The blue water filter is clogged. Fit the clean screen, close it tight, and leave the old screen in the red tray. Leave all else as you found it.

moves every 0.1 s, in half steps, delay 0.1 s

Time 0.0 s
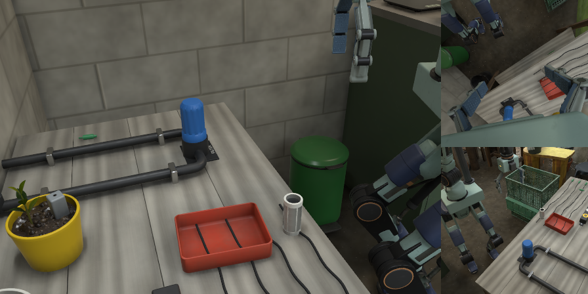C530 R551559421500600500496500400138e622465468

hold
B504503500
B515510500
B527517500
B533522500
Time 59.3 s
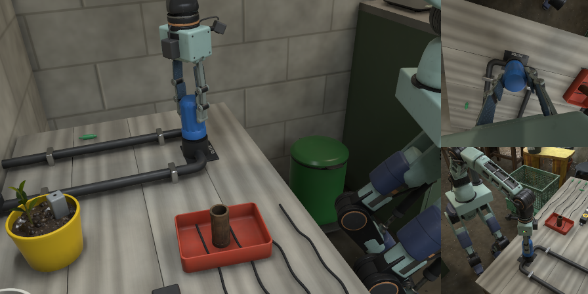C530 R478593454500600500556500417052e559492472

R502502499500614500500
R502502499500612500500
R502502499502612499500
R502502499502612499500
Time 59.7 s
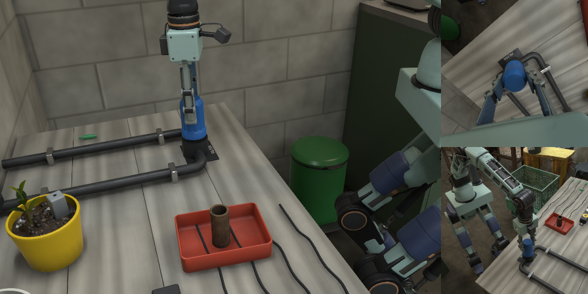C530 R478593454500600500486500401052e560491467

R502502499502612499500
R502502499502612499500e501502479
R502502499502612499500
R502502499500610497500
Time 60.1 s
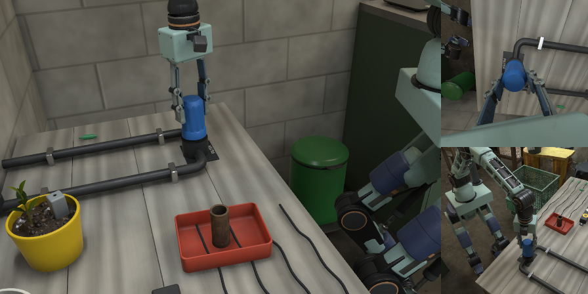C530 R478593454499600500411499454052e560490461

R502502499500610497500
R502502499500612497500
R502502499500612497500
R502502499500612497500
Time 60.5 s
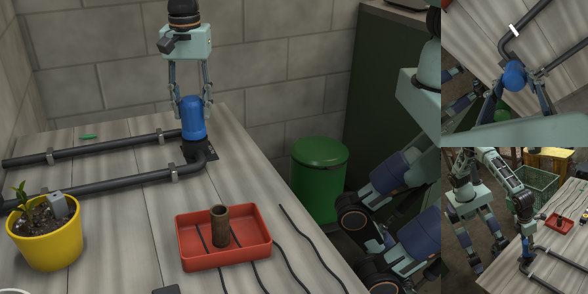C530 R478593454499600500406499534052e561491455

R502502499500610497500
R500502500500610497500
R500502500500608497500
R500502500499596498500
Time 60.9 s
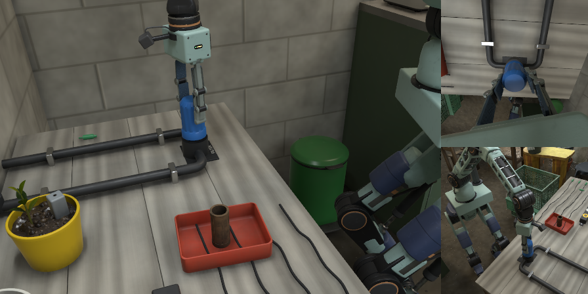C530 R478593454500600501461499592052e561493449

R500500500499574498500
R500500500499542498500
hold
R500500500500502500500
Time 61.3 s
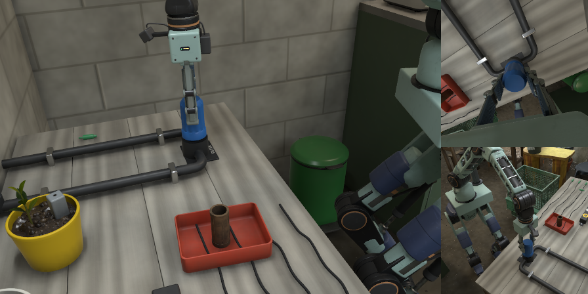C530 R478593454500600500495500600052e561494446

hold
hold
R500500500500500500512
hold
hold
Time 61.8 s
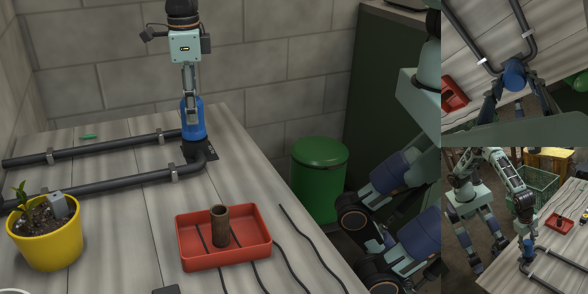C530 R478593454500600500495500600063e561494446

hold
R500500500500496500500
R500500500500472500500
R500500500498442501500
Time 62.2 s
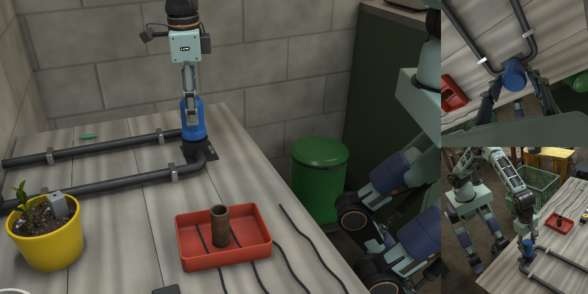C530 R478593454500600500491500600064e561494446

R500500500498414501500
R500500500500398500500
R500500500500390500500
R500500500498390501500
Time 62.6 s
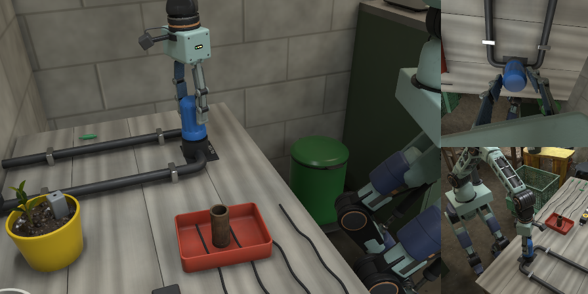C530 R478593454500600500425500566064e561492452

R501500502498388501500
R500500500500388500500
R500500500500388500500
R500500500500388500500
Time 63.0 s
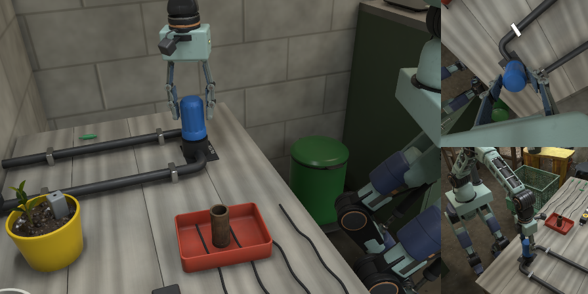C530 R478593454500600500401500488064e561491458

R500500500500388500500
R500500500500390500500
R500500500499390498500
R500500500499390498500
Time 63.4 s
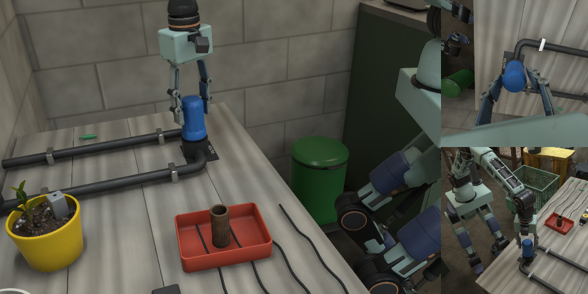C530 R478593454500600500442500419064e560491463

R498500501500390500500
R498500501498388501500
R500500500498388501500e495504535
R500500500500388500500
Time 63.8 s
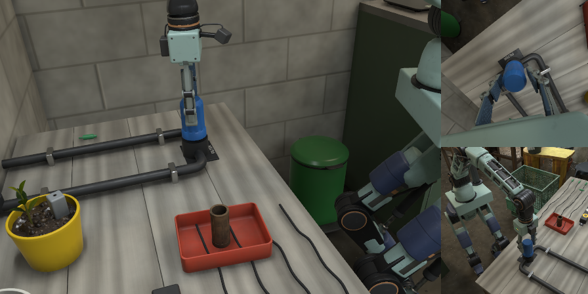C530 R478593454500600500521500402064e559491470

R500500500500388500500
R500500500500390500500
R501502502500388500500
R503500500500388500500
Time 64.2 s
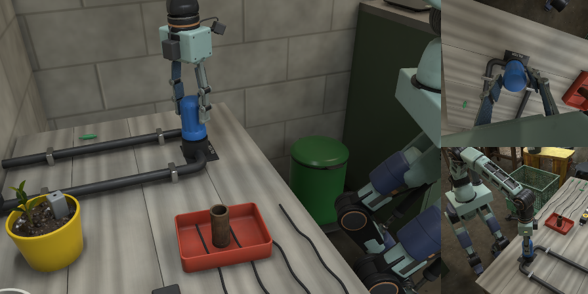C530 R478593454500600500586500450064e558493475

R500500500500388500500
R500500500500390500500
R500502500500390500500
R500500500500388500500
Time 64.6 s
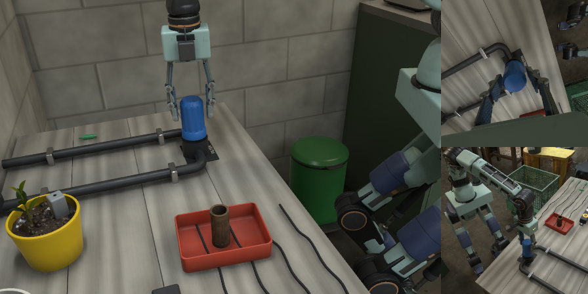C530 R478593454500600500595500530064e557494481

R500500500499388498500
R500500500499388498500
R498500501500388500500
R500500500500392500500
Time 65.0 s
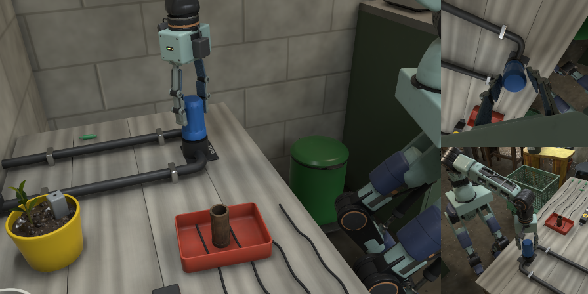C530 R478593454500600500551500586064e556497485

R500500500500406500500e493516526
R500500500500428500500
R500500500500458500500
hold
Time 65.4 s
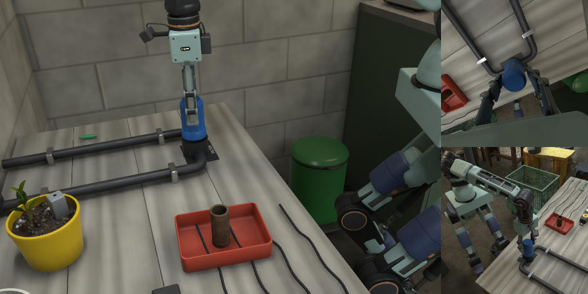C530 R478593454500600500489500599064e555500490

hold
hold
R500500500500500500460
R500500500500500500460
R500500500500500500460
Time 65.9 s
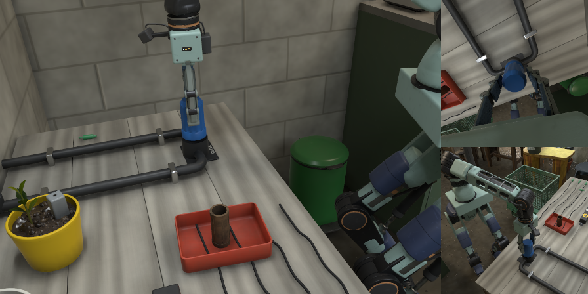C530 R478593454500600500488500599061e555500490

R500500500500500500460
R500500500500500500490
R500500500500500500490
R500500500500516500490
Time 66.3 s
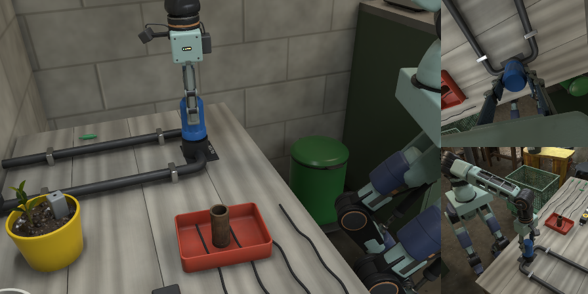C530 R478593454500600500488500599051e555500490

R500502500500544500500
R500502500500572500500
R500502500500596500500
R500502500500608500500
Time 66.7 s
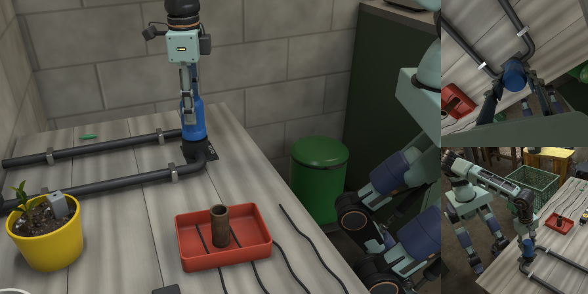C530 R478593454500600500526500596051e556498487

R500502500500612500500
R500502500500610500500
R500502500501610502500
R500502500503612500500
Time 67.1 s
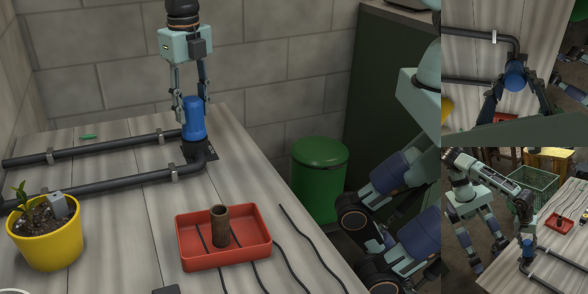C530 R478593454500600500589500546051e557495481

R500502500502612499500
R500502500500612500500
R501502502500610500500
R501502502502612499500
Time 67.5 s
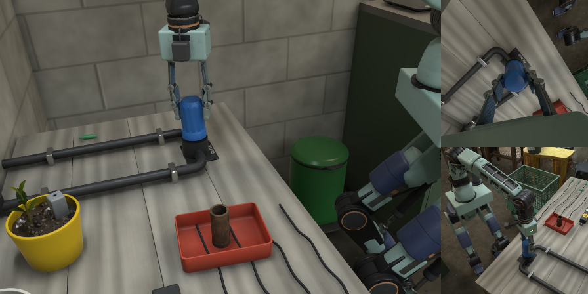C530 R478593454500600499594500465051e558493475

R500502500502612499500e502496477
R500502500502610499500
R502502499502612499500
R502502499502612499500
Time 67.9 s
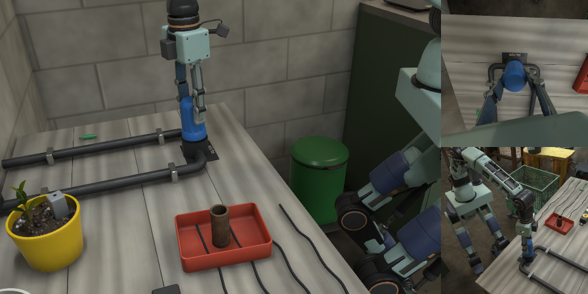C530 R478593454500600500537500407051e559491470

R503502500502612499500
R502502499502612499500
R502502499502612499500
R502502499502612499500
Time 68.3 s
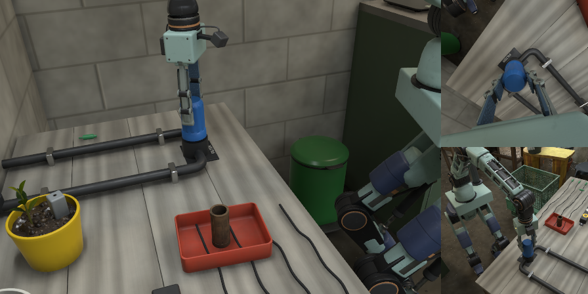C530 R478593454499600500456499410051e560491464

R502502499502612499500
R502502499500612497500
R502502499500612497500
R502502499502612499500
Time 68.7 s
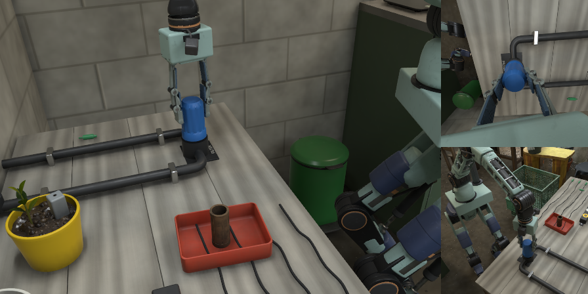C530 R478593454499600500404499472051e560491458

R502502499500612497500
R500502500500612497500
R500502500500610497500
R500502500500612497500
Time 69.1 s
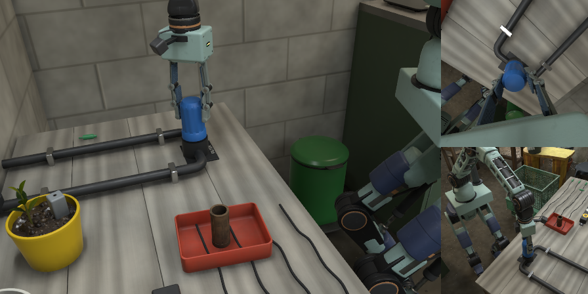C530 R478594454499600500410499543051e561491454

R500502500500612497500
R500502500500604497500
R500502500499586498500
R500502500499558498500
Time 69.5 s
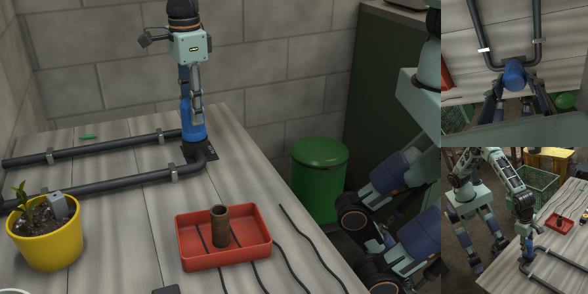C530 R478594454500600501469499595051e561493447

hold
R500502500500506500500
hold
hold
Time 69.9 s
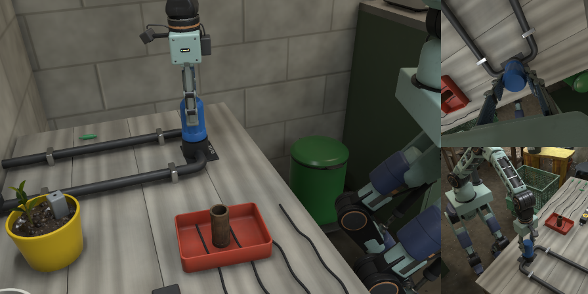C530 R478594454500600501495499600051e561494446

R500502500500500500513
hold
R500500500
hold
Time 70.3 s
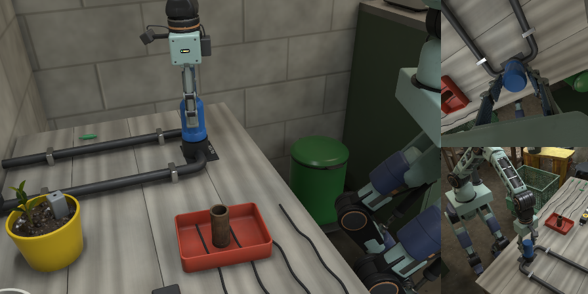C530 R478594454500600501495499600064e561494445

R500498500500484500500
R500500500500456500500
R498500501498428501500
R500500500498406501500
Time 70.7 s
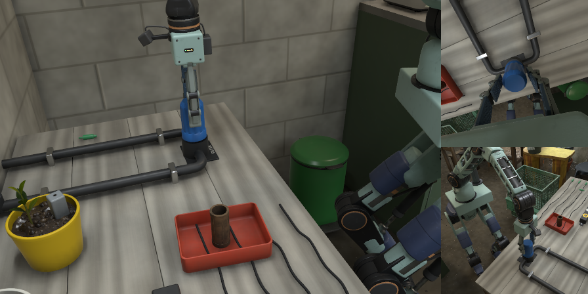C530 R478594454500600500465500594064e561493448

R500500500500394500500e497492534
R500500500500390500500
R498498501500388500500
R500500500500390500500
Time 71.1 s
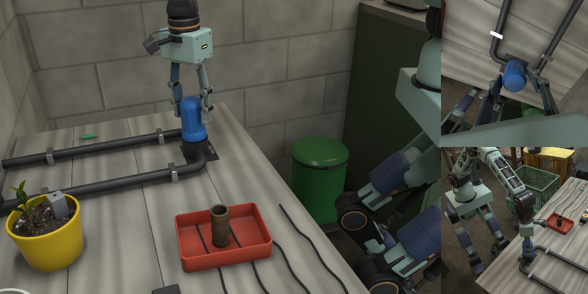C530 R478594454500600500408500539064e560491454

R502500499500388500500
R502500499499390498500
R500500500499388498500
R498500501498388501500
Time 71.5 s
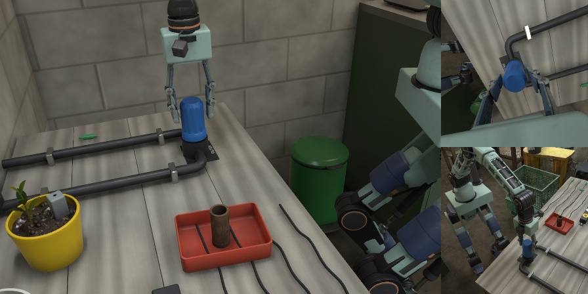C530 R478594454500600500409500459064e560491460

R500500500498388501500
R500500500500390500500
R500500500500390500500
R500500500500388500500
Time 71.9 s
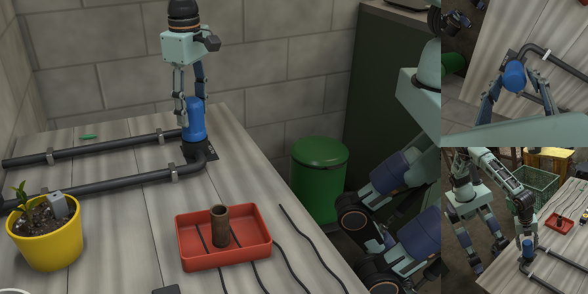C530 R478594454500600500470500405064e559491466

R501500502500390500500
R500500500499390498500
R500500500499388498500
R500500500500388500500
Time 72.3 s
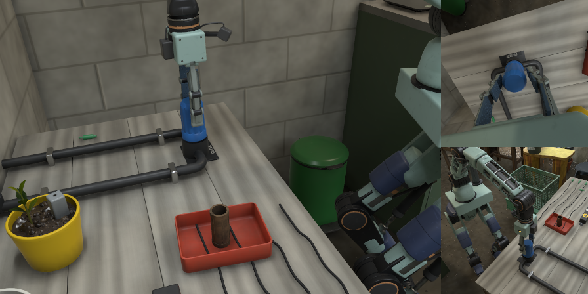C530 R478594454500600500550500414064e558492472

R500502500500390500500
R500500500500390500500
R500500500500388500500
R500500500500390500500e494512533
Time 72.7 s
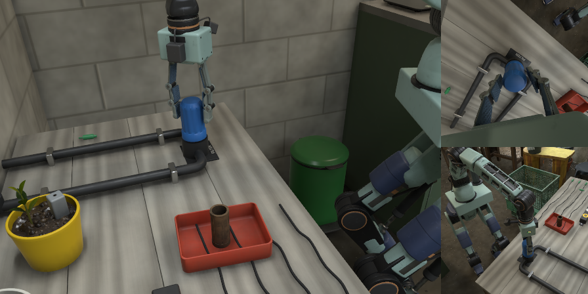C530 R478594454500600500598500479064e558493477

R500502500500390500500
R498500501500388500500
R502500499499388498500
R500500500499388498500
